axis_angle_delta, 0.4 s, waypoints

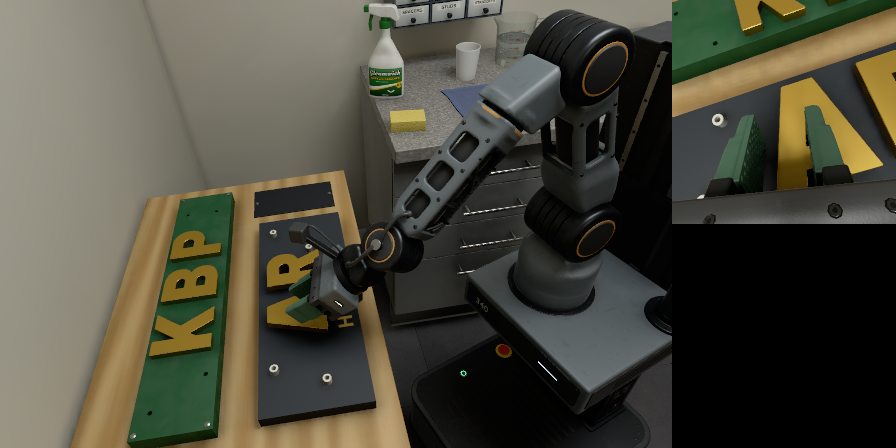R 534 -99 944, 69 -38 -61, -49 -87 -1, 34. Base. Camera 654 380 1523, -29 -70 -65, -89 45 -9

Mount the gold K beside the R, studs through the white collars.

position: 9.0 -6.3 0.9; rotation: 0.00 0.08 1.00 25.6; gripper: 3.2
base: 0.0 0.0 0.0
